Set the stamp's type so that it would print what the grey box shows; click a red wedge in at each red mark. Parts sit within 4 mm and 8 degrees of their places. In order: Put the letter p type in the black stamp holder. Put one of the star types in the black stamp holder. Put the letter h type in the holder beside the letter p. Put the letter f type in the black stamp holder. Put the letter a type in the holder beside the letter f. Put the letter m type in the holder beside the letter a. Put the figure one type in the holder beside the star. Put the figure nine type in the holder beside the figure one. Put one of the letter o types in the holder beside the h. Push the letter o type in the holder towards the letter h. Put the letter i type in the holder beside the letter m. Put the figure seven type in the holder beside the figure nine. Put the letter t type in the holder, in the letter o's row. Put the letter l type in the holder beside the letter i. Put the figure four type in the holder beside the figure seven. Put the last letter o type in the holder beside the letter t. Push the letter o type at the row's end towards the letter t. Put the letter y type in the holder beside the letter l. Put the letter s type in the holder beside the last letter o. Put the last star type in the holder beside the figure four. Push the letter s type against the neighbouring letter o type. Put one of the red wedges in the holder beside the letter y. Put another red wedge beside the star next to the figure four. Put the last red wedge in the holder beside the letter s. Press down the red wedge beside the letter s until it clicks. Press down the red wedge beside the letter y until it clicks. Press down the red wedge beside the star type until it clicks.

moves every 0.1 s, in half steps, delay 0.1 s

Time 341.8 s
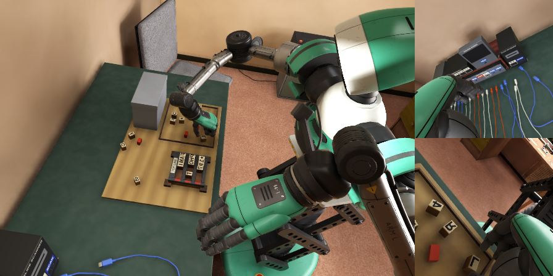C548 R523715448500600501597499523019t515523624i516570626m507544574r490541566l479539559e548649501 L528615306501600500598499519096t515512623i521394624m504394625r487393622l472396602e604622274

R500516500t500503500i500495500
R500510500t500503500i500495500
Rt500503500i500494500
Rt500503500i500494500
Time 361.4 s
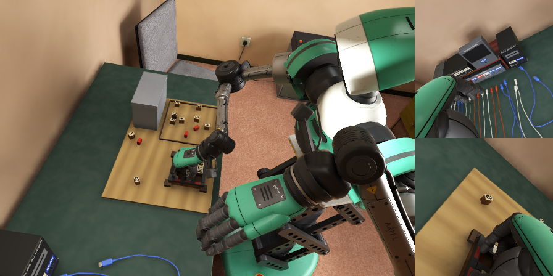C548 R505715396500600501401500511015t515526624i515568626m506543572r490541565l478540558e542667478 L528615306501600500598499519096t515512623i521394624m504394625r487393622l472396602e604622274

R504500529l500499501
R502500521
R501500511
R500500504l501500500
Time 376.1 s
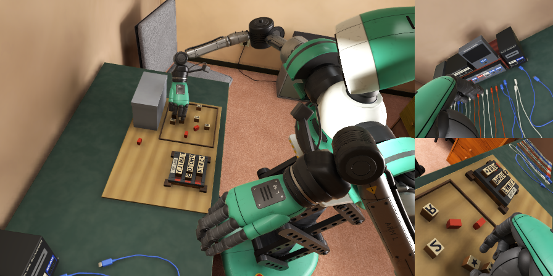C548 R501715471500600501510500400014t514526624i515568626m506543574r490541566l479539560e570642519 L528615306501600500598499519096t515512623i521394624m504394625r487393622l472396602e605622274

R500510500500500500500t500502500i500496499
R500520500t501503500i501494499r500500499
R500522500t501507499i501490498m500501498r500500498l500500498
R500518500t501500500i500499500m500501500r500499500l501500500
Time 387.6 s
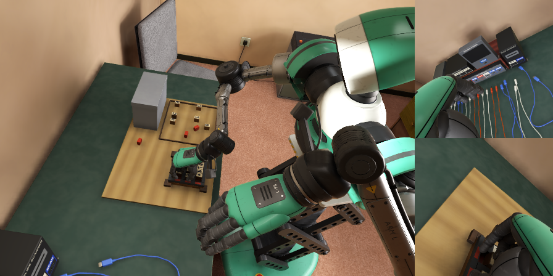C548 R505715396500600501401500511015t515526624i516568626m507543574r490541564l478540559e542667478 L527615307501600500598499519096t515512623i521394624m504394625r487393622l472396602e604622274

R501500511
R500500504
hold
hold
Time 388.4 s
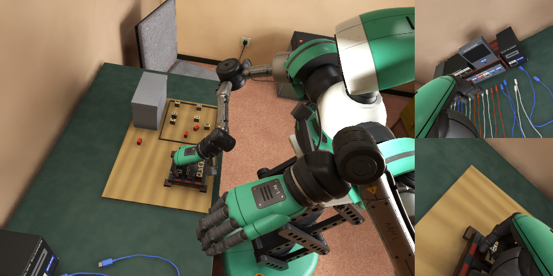C548 R505715398500600501401500511015t516525624i516568626m507543574r490540566l479539560e542666480 L528615306501600500598499519096t515512623i521394624m504394625r487393622l472396602e604622274

R496476500500504500500t500498500
R483466515500520500500i499501500
R466462534500540500500t500501500
R441474556500566500500
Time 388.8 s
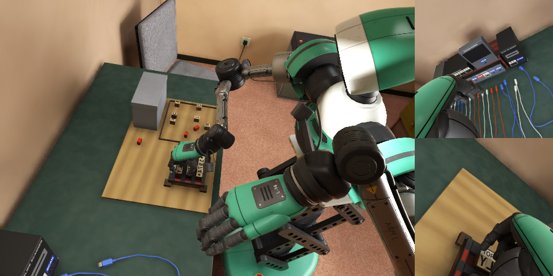C548 R503710399500600501402500521022t515520624i515572626m507543574r490540566l479539560e541665479 L528615306501600500598499519096t515512623i521394624m504394625r487393622l472396602e604622274

R423488572500586500500e490498476
R414498581500598500500e487498466
R411500585500602500500e481484463
R411504585500602500500e468458460
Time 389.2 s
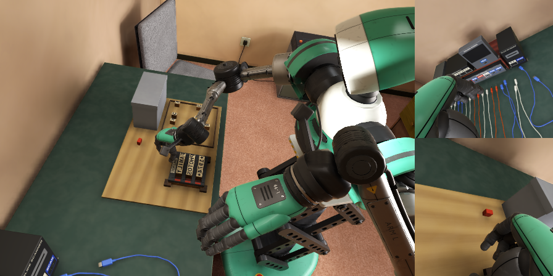C548 R487707414500600501433500574021t515521624i515572626m507543574r490540566l479539560e539664474 L528615306501600500598499519096t515512623i521394624m504394625r487393622l472396602e604622274

R413508584501600502500e464446453
R422516575503588501500e473464444
R433526562501574502500e483482432
R445532551500562500500e488488425
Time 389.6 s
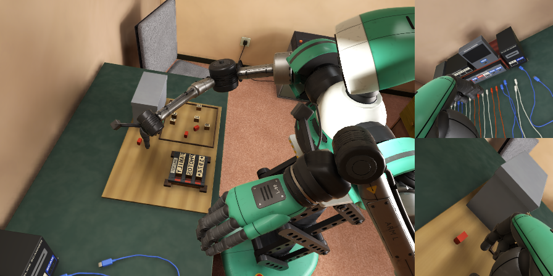C548 R470710431501600501493499600021t515521624i515572626m507543574r490540566l479539560e533656464 L528615306501600500598499519096t515512623i521394624m504394625r487393622l472396602e604622274

R459526542501548502500
R474520527501530502500
R489510513501514502500
hold
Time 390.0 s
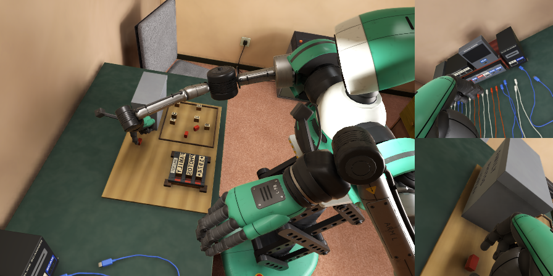C548 R462715438500600501524499597021t515521624i515572626m507543574r490540566l479539560e532654450 L527615306501600500598499519096t515512623i521394624m504394625r487393622l472396602e604622274

hold
R501512502t500502500i500497500
R498522501t500505500i500493500
R500524500
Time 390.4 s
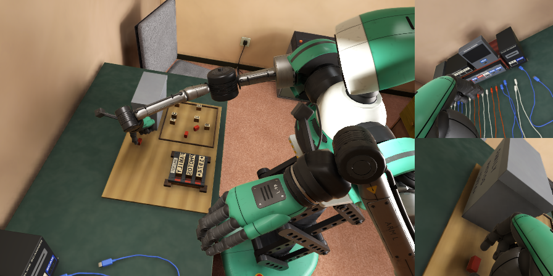C548 R462716438500600501525499597020t515522624i515571626m507543574r490540566l479539560e532654449 L528615306501600500598499519096t515512623i521394624m504394625r487393622l472396602e604622274

R500516500t500505500i500493500
R500510500t500504500i501493500
R500504500t500504500i501493500
Rt500504500i501493500
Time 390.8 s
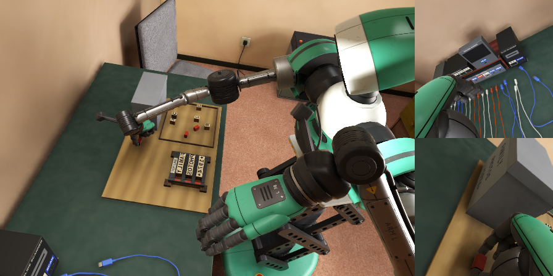C548 R462720438500600501524499597010t515528624i515563626m507543574r490540566l479539560e532654446 L528615306501600500598499519096t515512623i521394624m504394625r487393622l472396602e604622274

R501496497500498500500t500501500i500497499
R509488491500488500500t500505498i501493497m500500499r500500499l500500499
R521476480500476500500t501510497i502490496m500500497r500500497l500500497
R534462466500460500500t501513496i502489496l501500497
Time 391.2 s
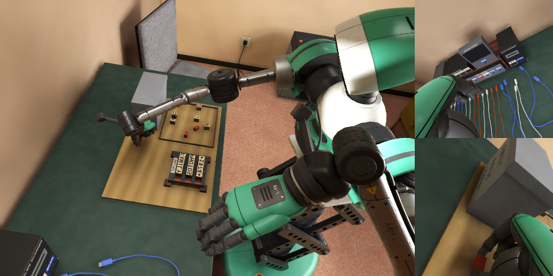C548 R463718437500600501519499598009t515528624i516560625m507543573r490540565l479539559e532655449 L527615306501600500598499519096t515512623i521394624m504394625r487393622l472396602e604622274

R544452455500446500500m500500497r500500497
R554450447500436500500t501512497m500500497r500500497l501501497
R563452435499422498500m500500497e507490566
R573460424499408498500m500500497r500500497e508486559
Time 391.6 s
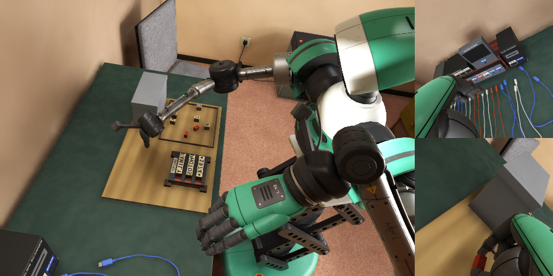C548 R473709427499600501479499598008t515529624i516560625m507544570r491540561l479539556e534657464 L528615306501600500598499519096t515512623i521394624m504394625r487393622l472396602e604622274

R579476418501402497500m500500497r500500497l500500498e510490549
R581492417500402500500e510494540
R579500418499402498500m500500497r499501498l500500498e509494534
R575500423499406498500e508492528
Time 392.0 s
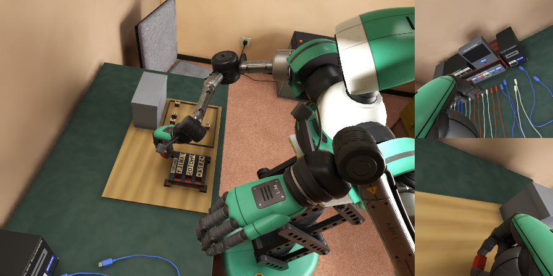C548 R489705411499600501421499562008t515529624i516560625m507544566r491540558l479540553e535655475 L528615306501600500598499519096t515512623i521394624m504394625r487393622l472396602e604622274

R564502433499420498500e506494520
R548510450500440500500m500501498r500501499l500501499e505498513
R527524470499464498500
R510534486497484499500
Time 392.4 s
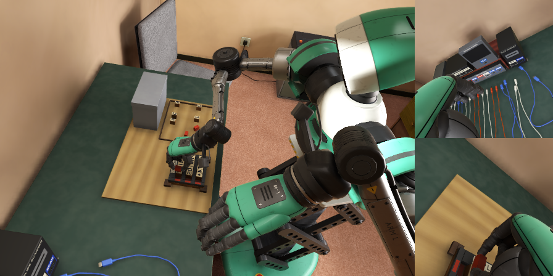C548 R501706398500600502401499515008t515529624i516560625m507544564r490541557l479540552e537654479 L528615306501600500598499519096t515512623i521394624m504394625r487393622l472396602e604622274

R503534496t502512497r500501499l500501499
R500522500
hold
R500502500
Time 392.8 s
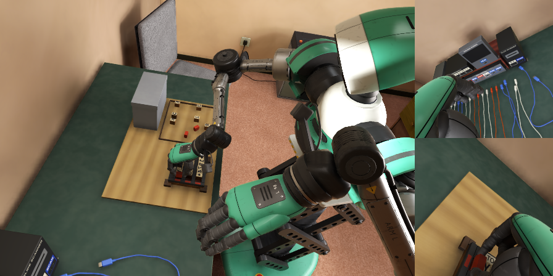C548 R501712397500600501401500511008t515529624i516560625m507545563r490542556l478541551e538657479 L527615306501600500598499519096t515512623i521394624m504394625r487393622l472396602e604622274

hold
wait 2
R497502504
R497506506
R498510505
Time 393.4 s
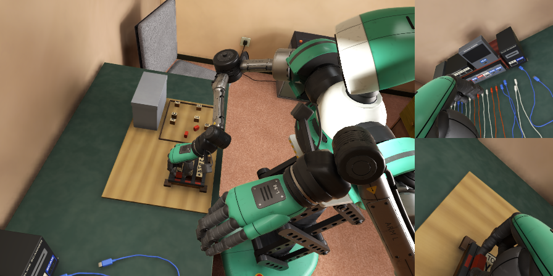C548 R501713397500600500401500511008t516529624i516560625m507545563r490542556l478542551e538657479 L528615306501600500598499519096t515512623i521394624m504394625r487393622l472396602e604622274

R499510503
R500510500
R500508500
hold
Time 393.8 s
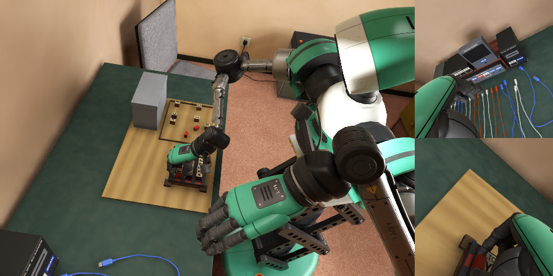C548 R501715398500600500401500511008t516529624i516560625m507545563r490542556l478542551e538658480 L528615306501600500598499519096t515512623i521394624m504394625r487393622l472396602e604622274

hold
Rt501511497i501490497r500501499
R500502500t500505499i500495499r500501500
Rt500499500i501500500r500499500
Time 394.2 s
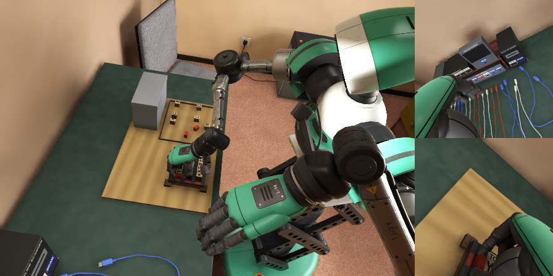C548 R501715398500600500401500511008t516529624i516560625m507545563r490543556l478542551e538658480 L528615306501600500598499519096t515512623i521394624m504394625r487393622l472396602e604622274

Ri500501500r500499500
R500500500t500499500i500502500
R501498497t500498500i499503500
R503494492t500497500i499504500
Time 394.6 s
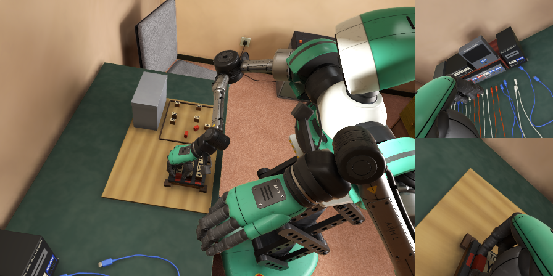C548 R501715398500600500401500511011t515526624i516561625m507545563r490542556l478542551e538658480 L528615306501600500598499519096t515512623i521394624m504394625r487393622l472396602e604622274

R503488492t500492500i500512500m500498503r500499504l500499501
R503482496t500495500i500510500m500499507l501498505
R500478500t500498500i500507500r500499507l500499504
R501478506500494500500m500500506l500499503
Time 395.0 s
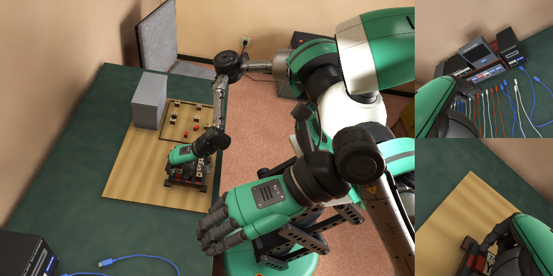C548 R501713397500600501401500511022t515521624i516572625m507543567r490541559l478540554e538658479 L528615306501600500598499519096t515512623i521394624m504394625r487393622l472396602e604622274

R503480528500478500500m499500505r500499503l501498503
R505482556500456500500r500500502l501498503e532462587
R508488593502430499500r500500502e566444635
R513496620501410497500e601436650
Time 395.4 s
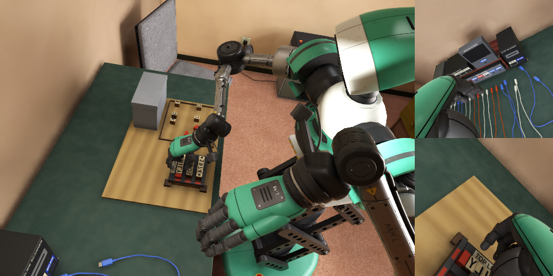C548 R502709405500600501401500489021t515521624i515572625m506543573r491540564l479538557e541653488 L527615306501600500598499519096t515512623i521394624m504394625r487393622l472396602e604622274

R514500617499414498500r500500502l500501501e609438626
R511500598497426499500m500500501e592446585
R509502583498434501500l500501501
R508506579500438500500
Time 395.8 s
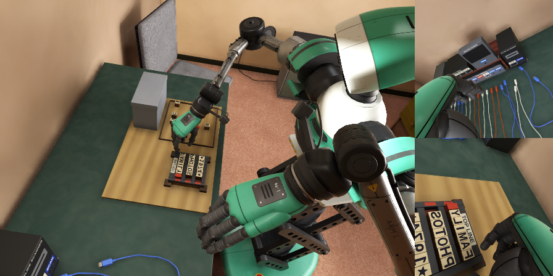C548 R505709427501600502423501436021t515521624i515573625m506543574r491540566l479539559e560641513 L528614307501600500598499519096t515512623i521394624m504394625r487393622l472396602e604622274

R505512579499440498500l500500501
R504520577499442498500
R506524576500444500500
R506520564500450500500
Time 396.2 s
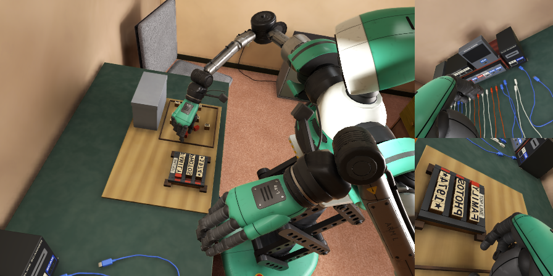C548 R506712443501600501456501410021t515522624i515573625m506543574r491540566l479539559e571637520 L528615306501600500598499519096t515512623i521394624m504394625r487393622l472396602e604622274

R505518549500460500500
R502512526498474501500
R503506510
hold
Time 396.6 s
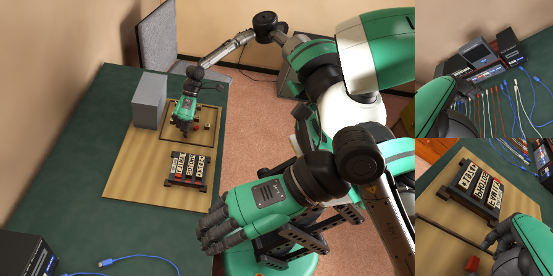C548 R507715452500600501478501403021t515521624i515573625m506543574r491540566l479539560e573637521 L528615306501600500598499519096t515512623i521394624m504394625r487393622l472396602e604622274

R500498500502500499500
hold
hold
R500510500t500502500i500498500
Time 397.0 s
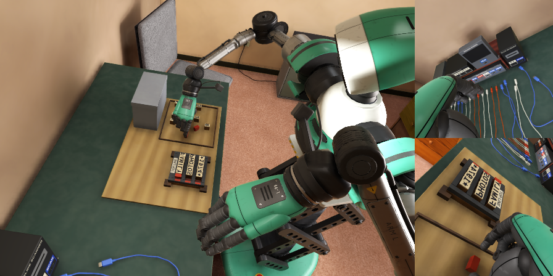C548 R507715452500600501479501402021t515521624i515573625m506543574r491540566l479539560e572637520 L528615306501600500598499519096t515512623i521394624m504394625r487393622l472396602e604622274

R500520500t500505500i500495500
R502524499
R500518500t500504500i500495500
R500512500t500504500i500495500
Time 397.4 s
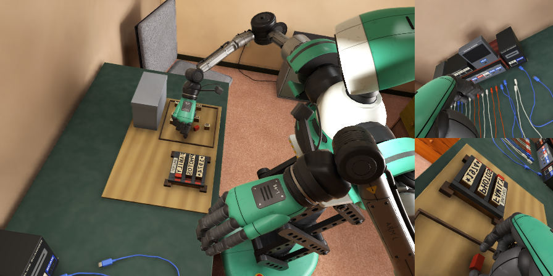C548 R507719452500600501479501402015t515526624i516569626m506543574r491540566l479539560e572638520 L528615306501600500598499519096t515512623i521394624m504394625r487393622l472396602e604622274

Ri500495500
Rt500504500i500495500
R499496498500502500500t500504500i500494500
R495486482500514500500i500494500
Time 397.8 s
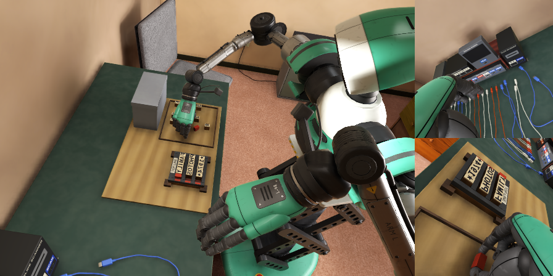C548 R507720452500600501479501402009t516529624i516564626m506543574r491540566l479539560e571638520 L528615306501600500598499519096t515512623i521394624m504394625r487393622l472396602e604622274

R491476462500526500500t500502499i500496498
R491466439500540500500t500507498i501493497m500500498r500500498l500500498
R493458427500550500500t501512496i502490496m500500497r500500497l501500497
R494454420500556500500
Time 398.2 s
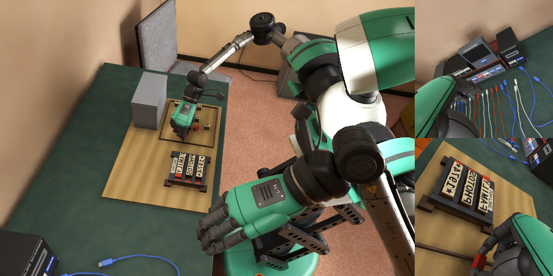C548 R505715443501600501458502409008t515529624i516561625m506543574r491540565l479539559e570638519 L528615306501600500598499519096t515512623i521394624m504394625r487393622l472396602e604622274

R500460419500558500500i501490497m500500497r500500497l501501497
R506470420498558501500m500500497r500500497
R510476420498560501500m500500497l500500498
R513478417500562500500m500500497r499500497l500500498
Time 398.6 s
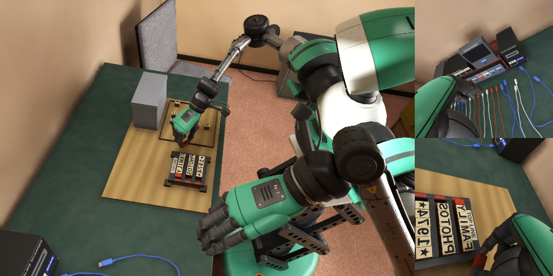C548 R505708426501600501426501433007t516531624i515561625m506543570r491540562l479540555e564639516 L528615306501600500598499519096t515512623i521394624m504394625r487393622l472396602e604622274

R529486404500574500500
R543494392501586502500m500500497r500500497l500501498e394550379
R549500395499584503500e401552358
R550504411501572502500i502489497m500500497r500501498l500501498
